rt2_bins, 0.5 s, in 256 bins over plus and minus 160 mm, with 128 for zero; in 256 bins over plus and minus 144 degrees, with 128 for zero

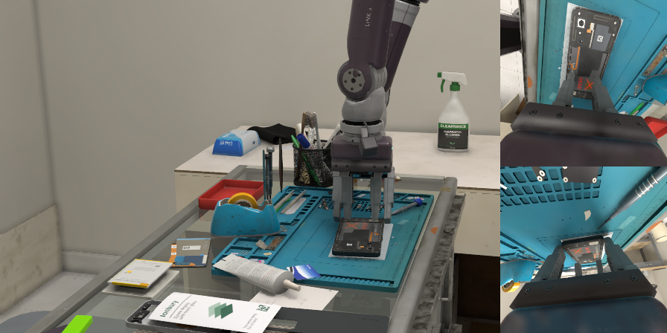R 402 74 25, -8 59 -80, -99 -14 0, 74. L 394 121 47, 0 0 -100, 99 14 0, 34. Base. Camera 121 1414 486, 33 -91 -26, -94 -33 -3

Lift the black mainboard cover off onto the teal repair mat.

0 128 128 128 128 128 128 71 129 128 112 128 128 128 163 128 128 128
